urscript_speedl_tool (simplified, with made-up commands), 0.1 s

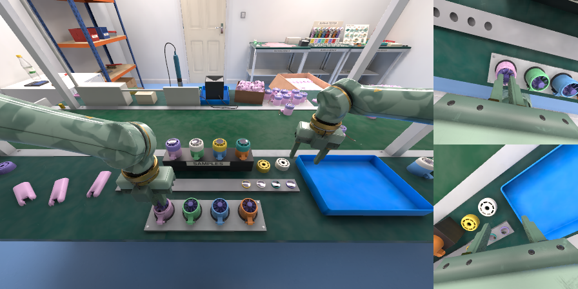R 298 362 336, 0 100 -1, 94 0 -34, 66. L -159 382 193, 0 100 -1, 100 0 -1, 12. Base. Head 0 42. Camera 456, 0 67 74, 100 0 0

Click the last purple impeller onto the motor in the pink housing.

right: speedl(in_tool([0.000, 0.000, 0.000, 0.00, 0.00, 0.00]), a=5)
right: rq_move(101)
left: speedl(in_tool([-0.002, 0.004, 0.050, 0.00, 0.00, 0.00]), a=5)
left: rq_move(254)
set_base([0.000, 0.000, 0.00])
set_head([0.00, 0.00])
